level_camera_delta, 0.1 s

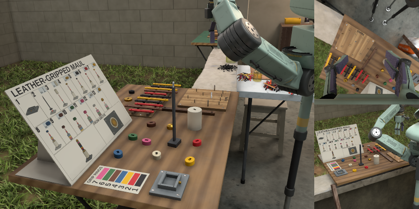R 231 215 1141, 4 100 2, 22 1 -98, 96. Base. Camera 492, -1 38 92, 100 4 0

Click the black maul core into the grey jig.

R471503454500486497494 B500500500
